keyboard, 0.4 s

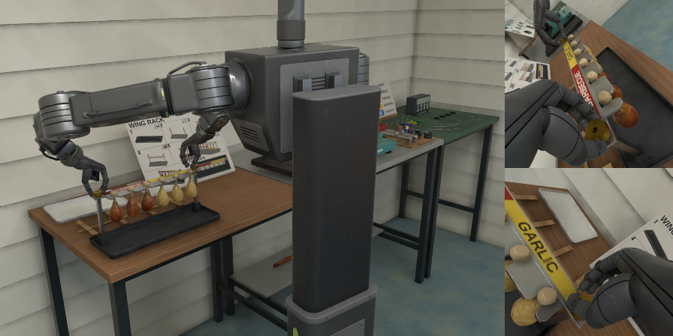R -213 495 1521, 0 100 0, -88 -1 48, 14, tips 25 30 101, 19 54 105, 7 59 106, -8 35 47, -18 35 43. L -459 498 1295, 1 100 0, -70 1 -72, 18, tips 13 -21 104, 20 -53 106, 5 -51 105, -9 -36 47, -18 -35 43. Base. Camera 1534, -1 32 95, 100 2 0

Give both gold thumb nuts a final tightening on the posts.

R> d1 f1 w1 k1 q28 z29 thumb -7 -4 1 index 0 3 0 middle 0 1 0 ring 0 0 3 little 0 -1 3 L> x15
